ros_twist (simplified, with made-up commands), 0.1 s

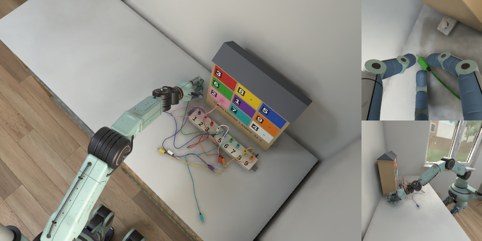R 811 15 19, 83 -18 -54, -52 12 -84, 21, tips 0 -19 146, 16 9 146, -16 9 146. Base. Camera 191 -310 1284, 32 21 -92, 58 -81 1

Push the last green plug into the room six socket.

twist: {linear: {x: 0.000, y: 0.000, z: 0.000}, angular: {x: 0.00, y: 0.00, z: 0.00}}
gripper: {position: 0.022}
thumb: {thumb_x: 0.000, thumb_y: 0.000, thumb_z: 0.000}
index: {index_x: 0.000, index_y: 0.000, index_z: 0.000}
middle: {middle_x: 0.000, middle_y: 0.000, middle_z: 0.000}
cmd_vel: {linear: {x: 0.000, y: 0.000}, angular: {z: 0.00}}
